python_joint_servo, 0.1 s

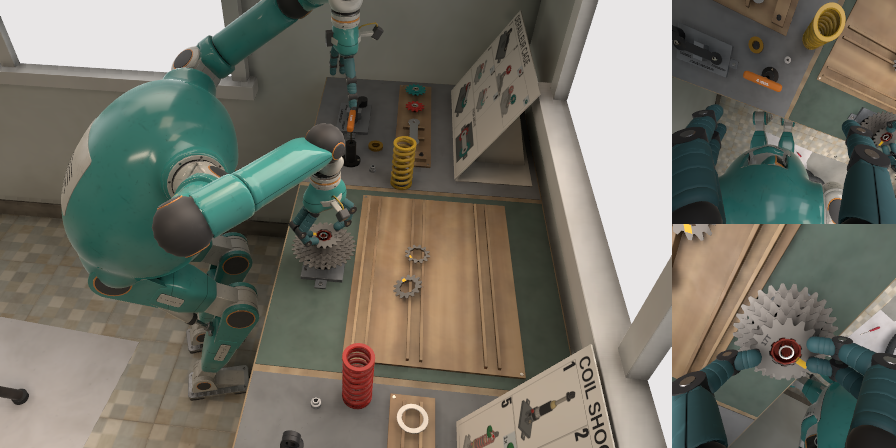R joints 84 134 -30 132 -50 88 16, 326 -353 87, -1 0 -100, -94 -33 1, 44, tips 0 -31 130, 12 30 130, -12 30 130. L joints 157 33 -66 71 -62 115 -8, 437 -53 251, 0 0 -100, 0 -100 0, 126, tips 0 75 145, 12 -74 147, -12 -74 147. Torso joints 259. Base. Camera 162 -1197 958, 16 70 -70, 98 -22 0
right.servo_j([1.474, 2.331, -0.527, 2.298, -0.873, 1.533, 0.281])
right.gripper.move(0.044)
right.move_thumb(0.000, -0.031, 0.130)
right.move_index(0.012, 0.030, 0.130)
right.move_middle(-0.012, 0.030, 0.130)
left.servo_j([2.734, 0.582, -1.144, 1.237, -1.088, 2.004, -0.139])
left.gripper.move(0.126)
left.move_thumb(0.000, 0.075, 0.145)
left.move_index(0.012, -0.074, 0.147)
left.move_middle(-0.012, -0.074, 0.147)
torso.move(0.259)
base.move(0.000, 0.000, 0.000)

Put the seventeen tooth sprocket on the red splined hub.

right.servo_j([1.495, 2.327, -0.541, 2.307, -0.884, 1.533, 0.211])
right.move_index(0.012, 0.030, 0.131)
right.move_middle(-0.012, 0.030, 0.131)
